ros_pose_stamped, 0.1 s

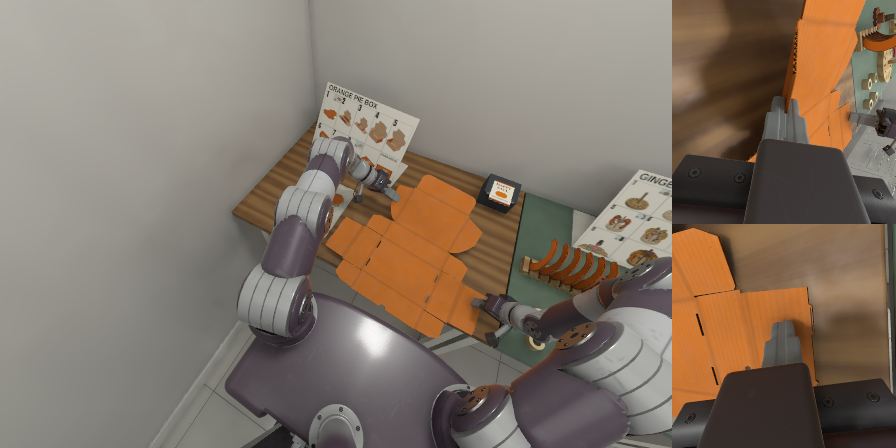R 420 -240 20, 32 38 -87, 0 -92 -40, 0. L 611 139 108, 22 -77 -60, -40 -64 66, 2. Base. Camera 2 35 840, 46 27 -84, 50 -87 0
right_pose: {position: {x: 0.4196, y: -0.2403, z: 0.0202}, orientation: {x: -0.966, y: 0.032, z: -0.160, w: 0.200}}
right_gripper: {position: 0.0000}
left_pose: {position: {x: 0.6108, y: 0.1394, z: 0.1083}, orientation: {x: 0.884, y: -0.142, z: 0.191, w: 0.403}}
left_gripper: {position: 0.0018}
base: {forward: 0.0000, left: 0.0000, turn_left: 0.000}

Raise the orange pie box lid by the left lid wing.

right_pose: {position: {x: 0.4349, y: -0.2435, z: 0.0172}, orientation: {x: -0.966, y: 0.027, z: -0.165, w: 0.200}}
left_pose: {position: {x: 0.6087, y: 0.1412, z: 0.1083}, orientation: {x: 0.884, y: -0.142, z: 0.190, w: 0.403}}
left_gripper: {position: 0.0000}
base: {forward: 0.0003, left: 0.0002, turn_left: 0.000}
